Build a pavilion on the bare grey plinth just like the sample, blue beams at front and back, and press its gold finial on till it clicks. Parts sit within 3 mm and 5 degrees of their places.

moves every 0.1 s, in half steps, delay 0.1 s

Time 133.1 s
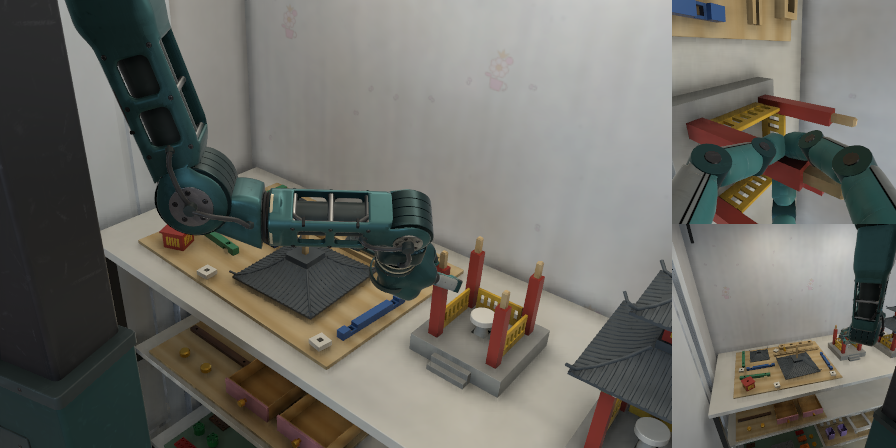C530 R539649465553555564570429503009t500494652i506503653m477513651e455594429

R498526499
R498514499
R498506499497500501500
hold
hold
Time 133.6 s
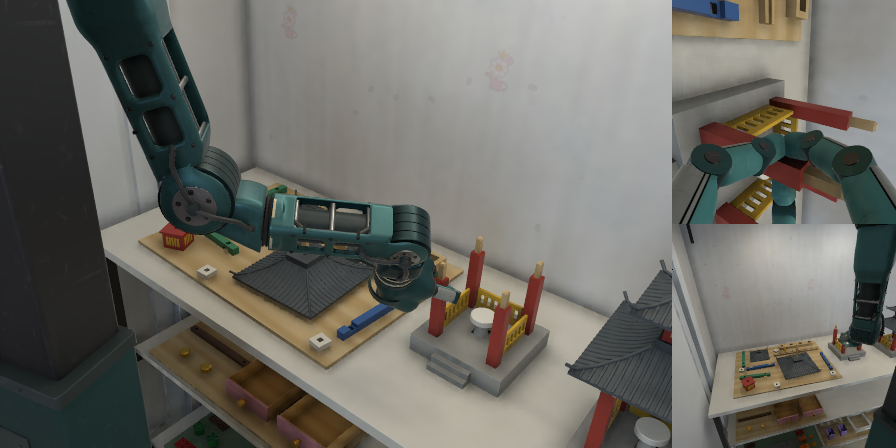C530 R538654465553556564570429504009t500494652i506503653m477513651e456594429

hold
Rm495503499
hold
hold
Rm495503499
Rm493504500
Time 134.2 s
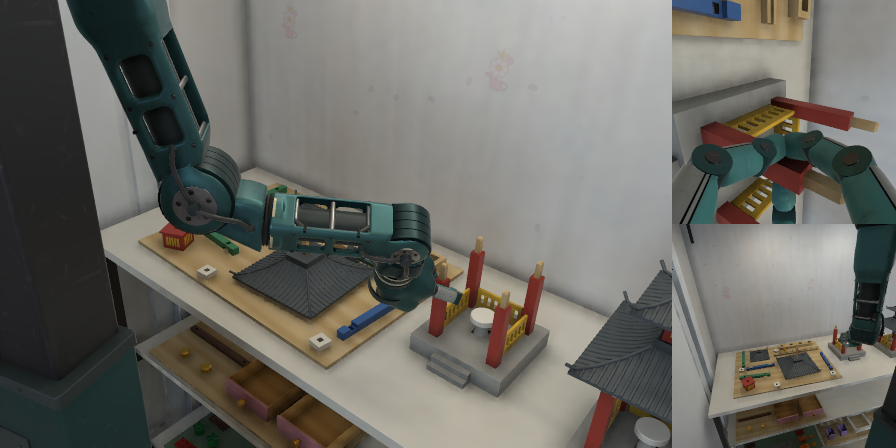C530 R538654465553556563570429504012t500495652i505503653m473516651e456594429

Rm495503501
Rm498501502
hold
hold
R498500504
R495498506
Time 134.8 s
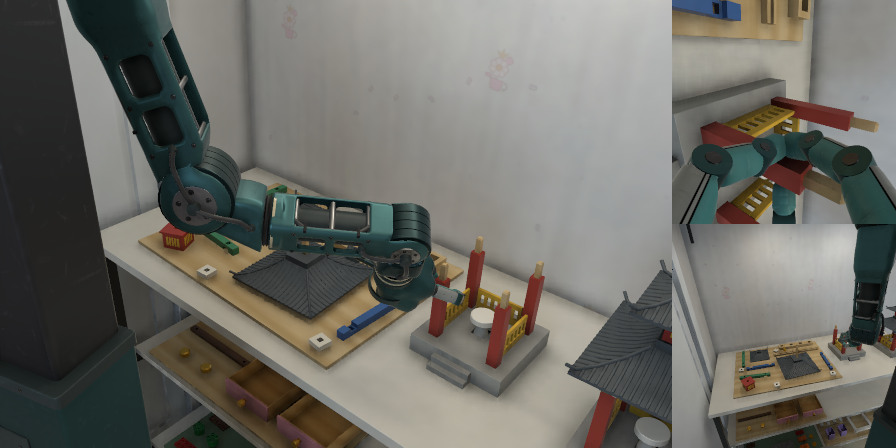C530 R538654465553556563570429504016t500495652i505503653m467519652e456594429

R496482504
R497462501
R500450500
R500446500
R500448500
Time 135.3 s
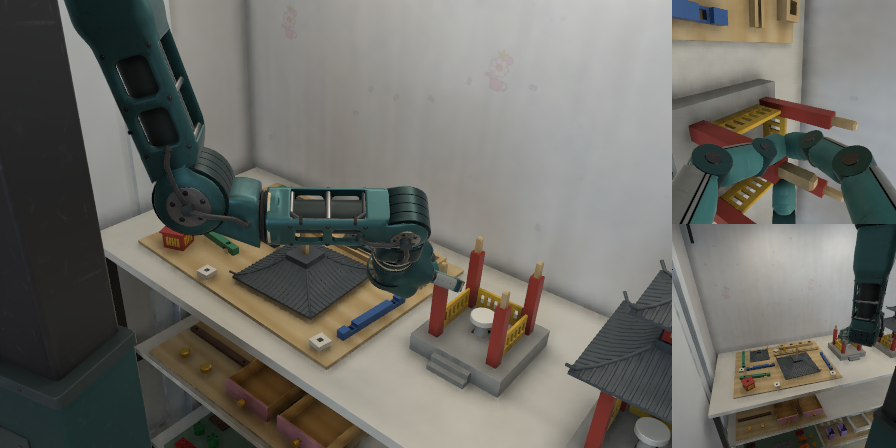C530 R538647466553556563570429504016t500495652i505503653m468519652e454595429

R500458500
R500476500
hold
hold
hold
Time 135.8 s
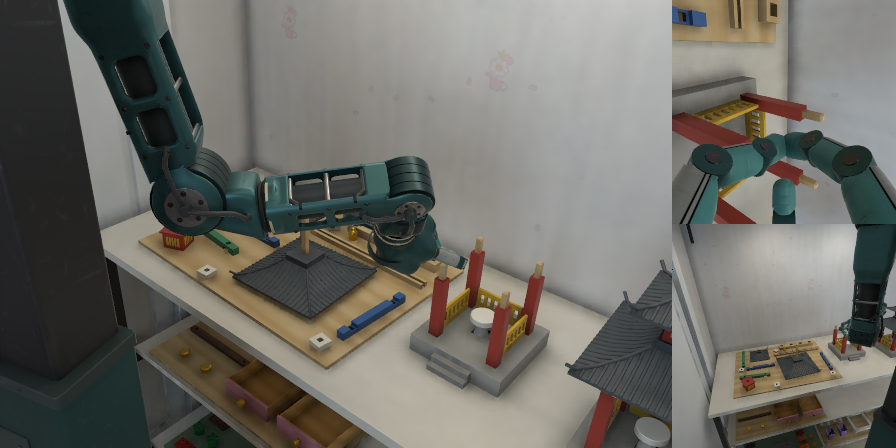C530 R538638465553556563570429504016t500495652i505503653m468519652e453595429

Rt500494499i502501500m505497502
hold
Rt500494499
Rt500494499m505497502
Rt500492500m505497502
R500498500t500491500m505497501
